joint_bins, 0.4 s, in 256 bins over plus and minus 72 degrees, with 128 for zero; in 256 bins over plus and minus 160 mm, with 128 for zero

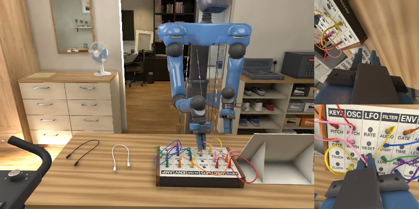R joints -11 25 90 1 -96 -4, 634 -102 912, 33 9 -94, 26 -97 0, 10. L joints -24 2 123 -9 -96 -112, 494 73 926, 50 -5 -87, -64 66 -40, 26. Torso joints 667. Base. Camera 1521 -324 1469, -94 0 -35, -1 100 1

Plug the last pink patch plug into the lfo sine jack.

128 127 127 128 131 128 1 128 128 128 128 128 128 71 128 128 128 128
